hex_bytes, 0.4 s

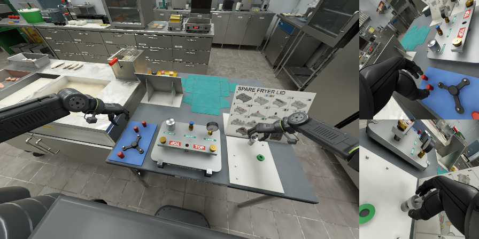R 415 564 353, -1 100 0, -88 -1 47, 39, tips 13 13 105, 19 65 105, 6 65 105, -9 34 56, -18 33 50. L -274 434 365, 0 100 -1, -71 -1 -71, 35, tips 13 -15 104, 20 -63 106, 5 -63 105, -8 -34 55, -18 -33 50. Base. Camera 1438, 0 76 65, 100 0 0

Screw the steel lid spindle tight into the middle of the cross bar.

80480981C8008008009BC7FE84C80080C7B38008007B780A800800800800800800800800800800800800906800800800800800800800800800800800800800800800800800800
